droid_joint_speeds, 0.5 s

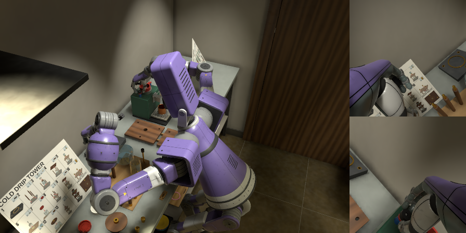R joints 134 75 -99 90 95 -56 -2, 567 -397 213, 0 0 -100, 96 29 0, 25, tips 15 27 124, 24 66 125, 6 67 125, -10 40 66. L joints 109 59 -24 125 85 -115 44, 418 250 384, 0 0 -100, -99 15 0, 43, tips 15 -18 124, 24 -75 126, 6 -76 125, -10 -40 66. Torso joints 366. Base. Camera -247 980 1313, 30 -71 -64, -92 -39 1

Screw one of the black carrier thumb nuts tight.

[0.00, 0.02, 0.00, 0.04, -0.02, 0.00, 0.03, 0.99, 0.000, 0.011, 0.000, -0.001, -0.011, -0.001, 0.000, -0.008, 0.000, 0.000, 0.000, 0.000, 0.00, 0.00, 0.00, 0.00, 0.00, 0.00, 0.00, 0.56, 0.000, 0.000, 0.000, 0.000, 0.000, 0.000, 0.000, 0.000, 0.000, 0.000, 0.000, 0.000, 0.000, 0.000, 0.000, 0.000]
